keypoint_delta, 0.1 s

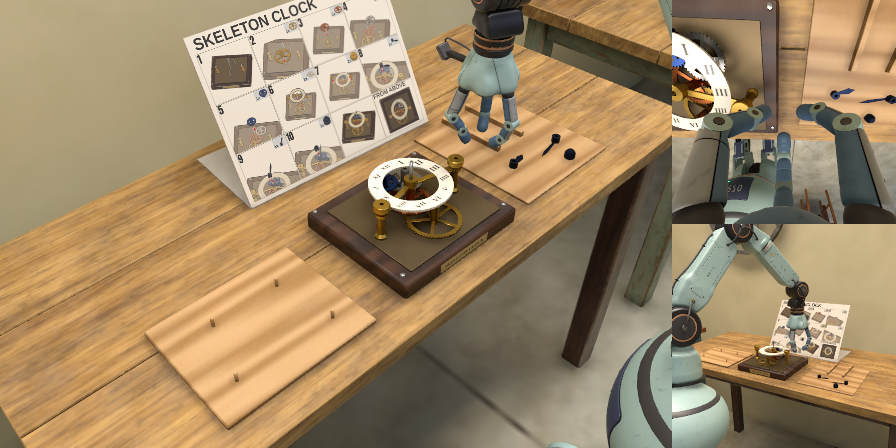R 218 632 937, -1 100 1, 97 0 23, 35, tips 0 -25 147, 22 12 147, -22 13 147. Base. Camera 758, -2 66 75, 100 3 0

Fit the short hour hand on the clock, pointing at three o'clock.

R535517528503500482497500519t500500500i500500500m500500500 B500500500
